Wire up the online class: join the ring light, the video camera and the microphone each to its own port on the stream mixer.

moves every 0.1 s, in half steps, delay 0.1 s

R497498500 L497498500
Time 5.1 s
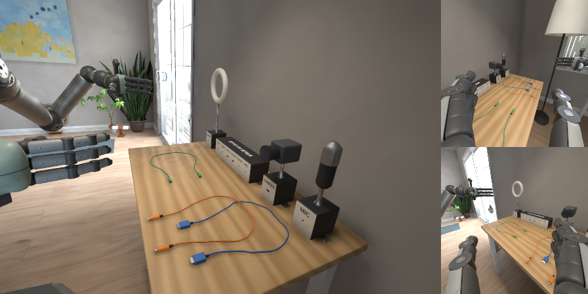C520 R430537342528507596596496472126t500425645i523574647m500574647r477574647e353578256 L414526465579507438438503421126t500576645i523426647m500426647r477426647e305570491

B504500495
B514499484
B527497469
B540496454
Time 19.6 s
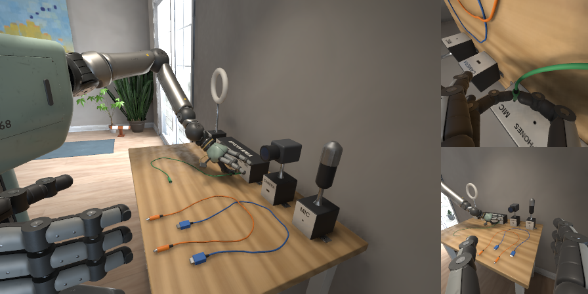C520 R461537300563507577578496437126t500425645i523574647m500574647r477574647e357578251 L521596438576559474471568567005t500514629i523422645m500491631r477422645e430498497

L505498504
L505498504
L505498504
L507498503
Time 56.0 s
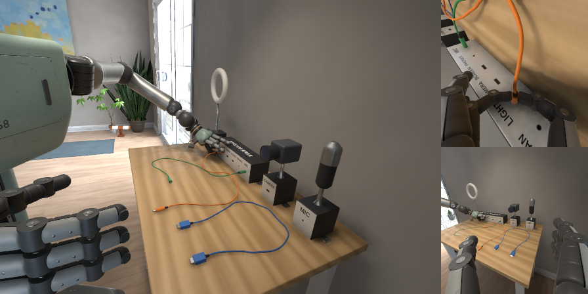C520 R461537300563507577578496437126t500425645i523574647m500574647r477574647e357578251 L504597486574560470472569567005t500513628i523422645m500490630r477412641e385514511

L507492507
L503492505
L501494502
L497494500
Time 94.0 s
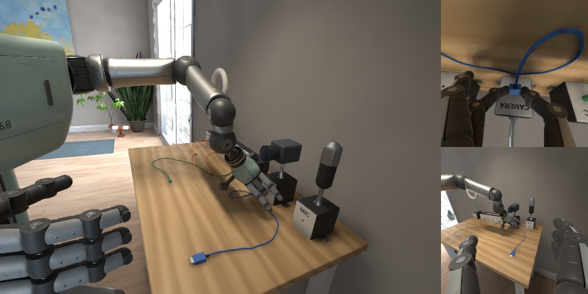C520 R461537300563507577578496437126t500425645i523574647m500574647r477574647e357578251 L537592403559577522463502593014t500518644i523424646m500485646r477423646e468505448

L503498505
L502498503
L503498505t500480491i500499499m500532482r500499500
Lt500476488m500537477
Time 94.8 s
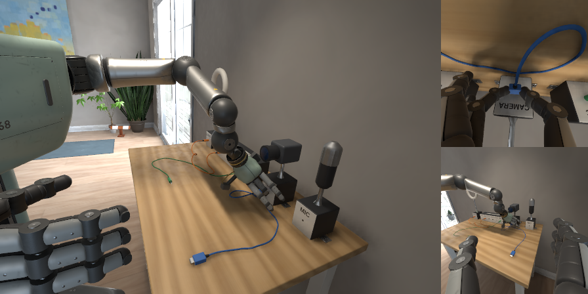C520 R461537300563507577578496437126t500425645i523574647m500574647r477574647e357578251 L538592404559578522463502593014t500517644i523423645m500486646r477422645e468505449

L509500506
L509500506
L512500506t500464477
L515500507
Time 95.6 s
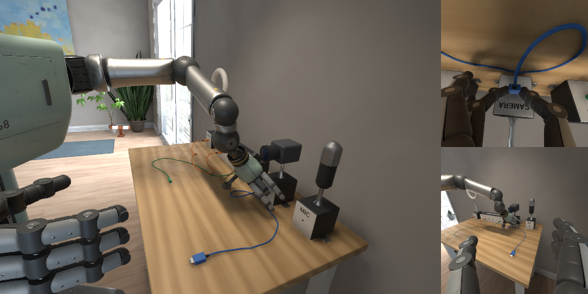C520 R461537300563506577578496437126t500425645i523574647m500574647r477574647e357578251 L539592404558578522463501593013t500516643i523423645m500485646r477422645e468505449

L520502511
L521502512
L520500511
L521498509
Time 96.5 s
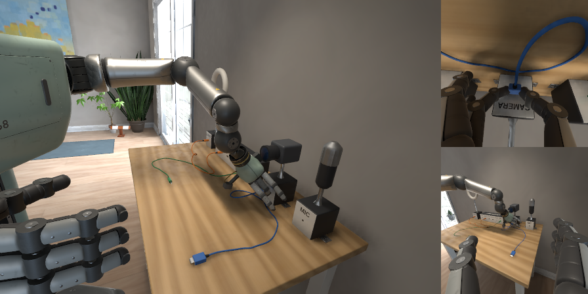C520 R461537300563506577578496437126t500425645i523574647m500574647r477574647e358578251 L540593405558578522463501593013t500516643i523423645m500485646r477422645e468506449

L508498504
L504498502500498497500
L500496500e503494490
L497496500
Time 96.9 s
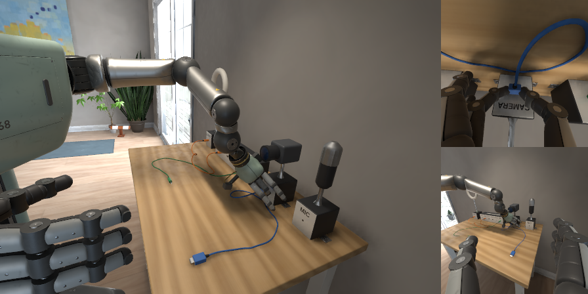C520 R461537300563507577578496437126t500425645i523574647m500574647r477574647e358578251 L540593404559578523462501593013t500516643i523423645m500485646r477422645e468505448

L493496497
L490496497
L490496497t500466480m500549462r500501501
Lt500463476m500552456
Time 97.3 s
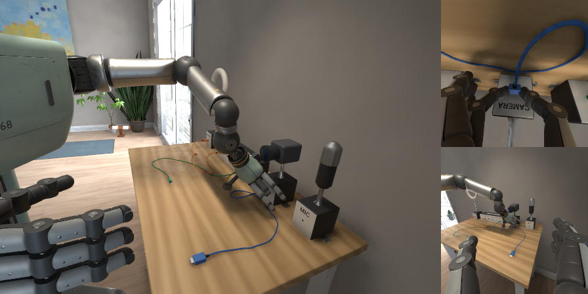C520 R462537300563507577578496437126t500425645i523574647m500574647r477574647e357578251 L540593404559577523462502593013t500516643i523423645m500485646r477422645e468505448

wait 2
Lt500471484m500544470
L493496497t500489496m500517493
Lt500501500m500501500
Lm500499500
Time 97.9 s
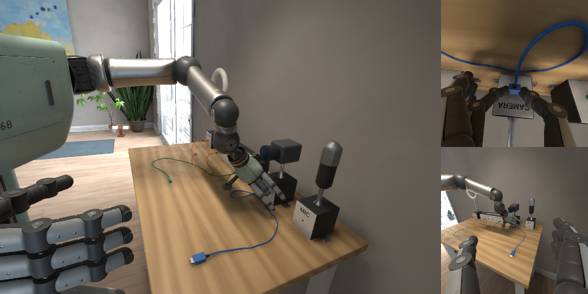C520 R461537300563507577578496437126t500425645i523574647m500574647r477574647e357578251 L539592404559577523462502593015t500517644i523423645m500484646r477423645e468505448

Lt500501499
Lm500500499
Lt500502499i500498499m500498499r500498499
L496498501t500506500i500491495m500494499r500490495
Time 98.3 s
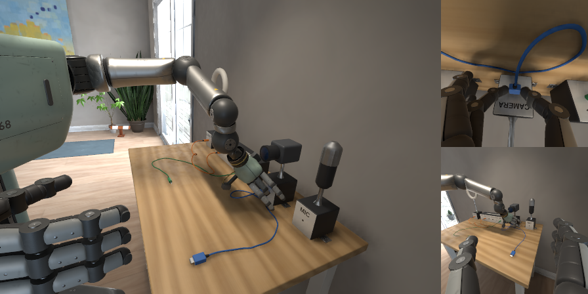C520 R461537300563507577578496437126t500425645i523574647m500574647r477574647e357578251 L539592404559577523462501593019t500519644i523423645m500482647r477423645e468505448

L486488498t500508501i500486493m500493500r500484491
L474478491t500506501i500482490m500495500r500481488
L458468483502502499500t500502501i500487492m500498501r500485490e499468488
L444460473502508499500i500489492r500490492
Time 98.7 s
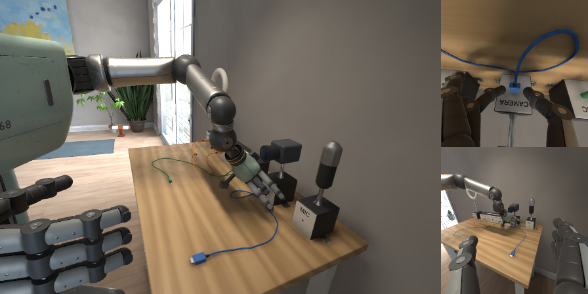C520 R461537300563507577578496437126t500425645i523574647m500574647r477574647e357578251 L535589402559577523462502593031t500526644i523407637m500477646r477407636e468501448

L439464465502526496500i500493494r500493495
L440470459501544494500i500494495
L444476459501554494500r500497498
L447478456500558493500e474490560
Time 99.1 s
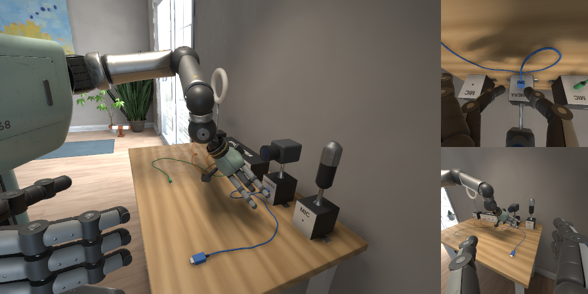C520 R461537300563507577578496437126t500425645i523574647m500574647r477574647e357578251 L523582393566575509486501599031t500525645i523399630m500476647r477398630e464496455

L452478456500558493500
L451478454500560493500
L450478457497560492500
L450478457494562492500
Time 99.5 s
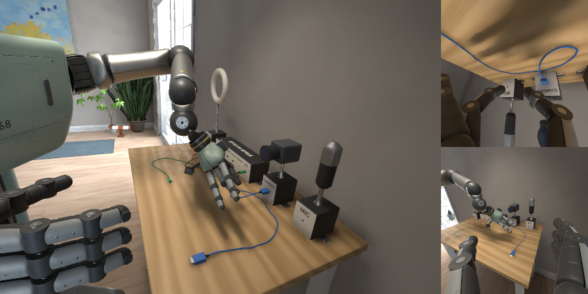C520 R461537300563507577578496437126t500425645i523574647m500574647r477574647e357578251 L512578383567572479530500595031t500525645i523397629m500476647r477397629e457497470

L453476457494560492500e457520564
L454476456494560492500e461514552
L455478453494562495500
L456480455494562495500
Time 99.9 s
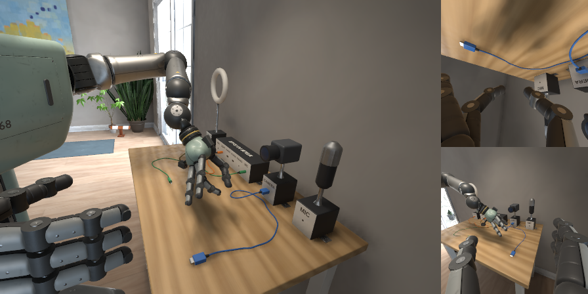C520 R461537300563507577578496437126t500425645i523574647m500574647r477574647e357578251 L501573373554567450568499573031t500525645i523397629m500476647r477397629e449501481

L470488460495560496500
L481500467499560498500
L494508470500562500500e519500479
L500512473503562500500e530492466
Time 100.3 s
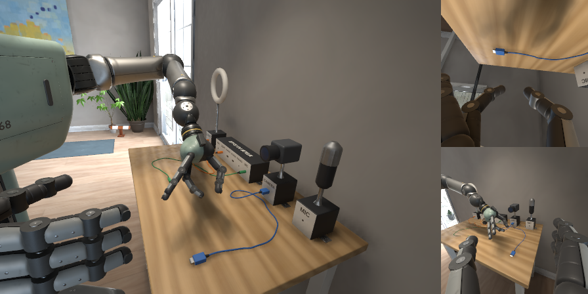C520 R461537300563507577578496437126t500425645i523574647m500574647r477574647e357578251 L495572363527566430594499535031t500525645i523397629m500476647r477397629e449502481

L503516473503560500500e540492450
L502516472503558500500
L502516472504560499500
L500516473504560499500
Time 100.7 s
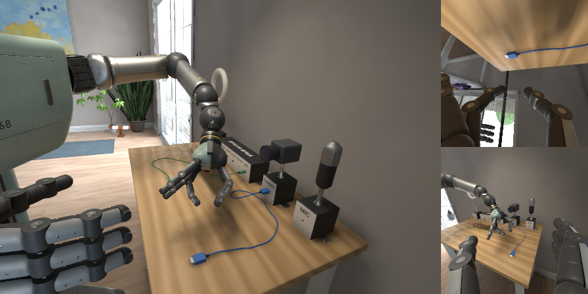C520 R461537300563507577578496437126t500425645i523574647m500574647r477574647e357578251 L495576357494568427600499491031t500525645i523397629m500476647r477397629e459500468

L501516470503560498500
L500514468503558498500
L501516470505558497500
L501516470502558496500
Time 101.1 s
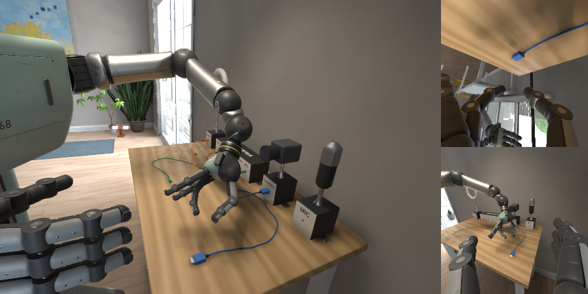C520 R461537300563507577578496437126t500425645i523574647m500574647r477574647e357578251 L495580350463570439585499448031t500525645i523397629m500476647r477397629e468497444

L502518474502554496500
L502520482502548496500
L503526490504542495500
L504532499504536495500
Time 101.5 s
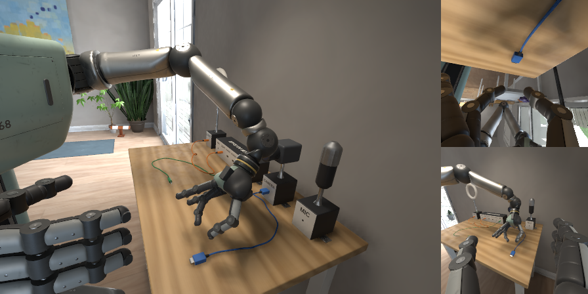C520 R461537300563507577578496437126t500425645i523574647m500574647r477574647e357578251 L496584345445572459558498419031t500525645i523397629m500476647r477397629e470497418

L504530502502530496500
L502526503502526496500
L501522504502520496500
L500514503500514497500
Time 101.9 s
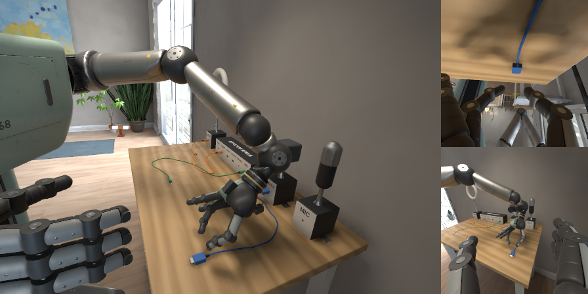C520 R461537300563507577578496437126t500425645i523574647m500574647r477574647e357578251 L497591346439575474538499408031t500525645i523397629m500476647r477397629e469501405

L500506503
hold
hold
hold
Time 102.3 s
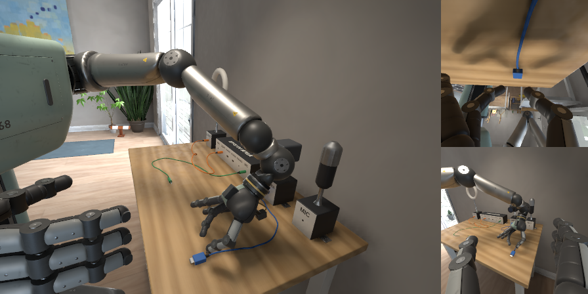C520 R461537300563507577578496437126t500425645i523574647m500574647r477574647e357578251 L497592346439575476534499406031t500525645i523397629m500476647r477397629e469502403

L492514496500502497500
L487530492501504492500
L485536493501504492500
L490530497501502494500
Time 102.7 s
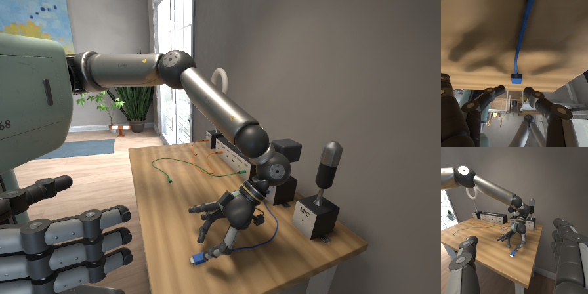C520 R461537300563507577578496437126t500425645i523574647m500574647r477574647e357578251 L496598344441578478532498405031t500525645i523397629m500476647r477397629e469503402

L493526497
L497520500
hold
L500504503
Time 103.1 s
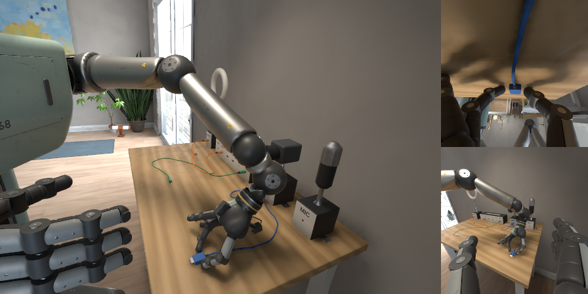C520 R461537300563507577578496437126t500425645i523574647m500574647r477574647e357578251 L495602344442579479532498405031t500525645i523397629m500476647r477397629e469506401

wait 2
Lt500497500m500504500
Lt500496500m500505500
hold
Lt500496500m500506500
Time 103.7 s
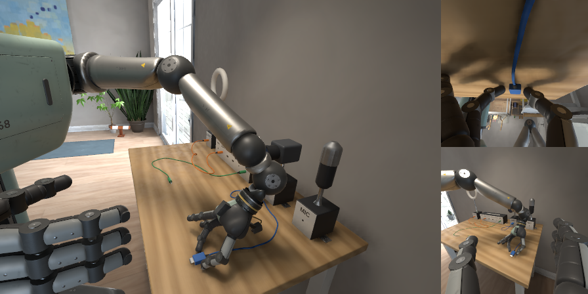C520 R461537300563507577578496437126t500425645i523574647m500574647r477574647e357578251 L495602344442578479532498405029t500523645i523397629m500477647r477397629e469506400

L498504501t500496500
Lt500496500m500506499
Lt500496500m500507499
Lt500496500
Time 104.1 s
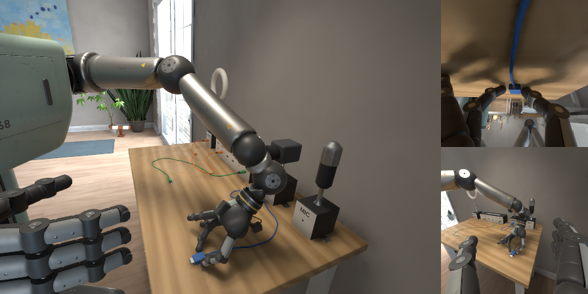C520 R461537300563507577578496437126t500425645i523574647m500574647r477574647e357578251 L495602344442579479532498405023t500520645i523397629m500479647r477397629e469506400

Lt500496500m500505500
Lt500493498i500501501m500512496
Lt500478490i500504504m500534482r500503503
L496504505502500499500t500465478i500506505m500549462r500506505
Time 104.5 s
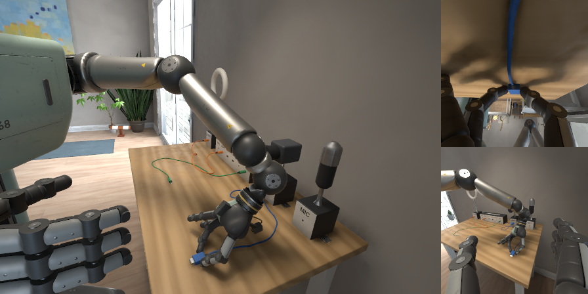C520 R461537300563507577578496437126t500425645i523574647m500574647r477574647e357578251 L495602343442579479532497405017t500518645i523398629m500484646r477397629e469506401

L496504505t500462474i500506505m500550457r500508506
Lt500461474i500509507m500550458r500507505
Lt500462475i500509507r500506505
Lt500463476i500509507m500551458r500507504
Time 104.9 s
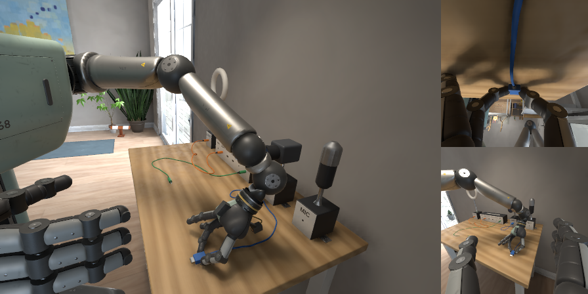C520 R461537300563507577578496437126t500425645i523574647m500574647r477574647e357578251 L495602344442579480531499405013t500516643i523402633m500485645r477406636e468506400

Lr500507504
L497492502497498500500i500508506r500504503
L497472510496496501500
L497462524496486501500
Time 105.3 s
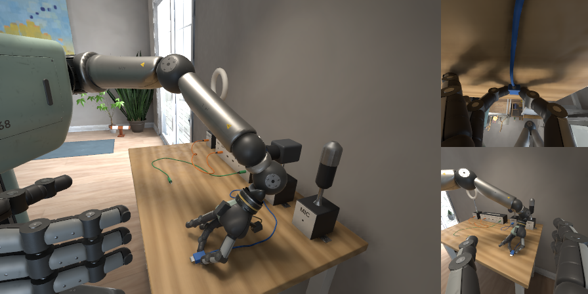C520 R461537300563507577578496437126t500425645i523574647m500574647r477574647e357578251 L495600344442579480532500405013t500516643i523408638m500485645r477414642e469503402

L496466547497470500500t500467481i500503502m500547466r500499499
L494474565497458500500t500472485i500504502m500541474r500503502
L493480576498452501500t500477489i500504502m500534481e503484650
L493480583500446500500t500482493i500502501m500527487r500503502e489500665
